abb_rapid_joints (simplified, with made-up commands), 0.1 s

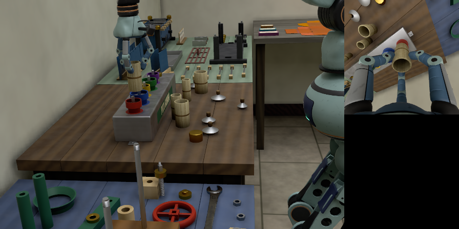R joints -18 42 60 -2 72 -7, 592 191 1027, -1 0 -100, 90 43 -1, 36, tips 0 -25 146, 22 13 146, -23 13 146. Torso joints 288. Base. Camera 252 1434 1352, 17 -92 -35, -98 -16 -6
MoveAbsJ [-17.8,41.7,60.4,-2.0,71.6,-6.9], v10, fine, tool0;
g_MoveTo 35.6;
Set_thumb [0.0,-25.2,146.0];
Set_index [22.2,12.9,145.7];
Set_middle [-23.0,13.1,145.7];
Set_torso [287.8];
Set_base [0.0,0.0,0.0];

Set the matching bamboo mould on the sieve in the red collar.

MoveAbsJ [-17.1,43.3,57.5,-2.1,72.6,-7.7], v150, fine, tool0;
g_MoveTo 20.9;
Set_thumb [0.0,-12.4,140.9];
Set_index [6.6,3.8,137.9];
Set_middle [-7.3,4.0,138.8];
Set_base [-0.1,0.0,0.0];
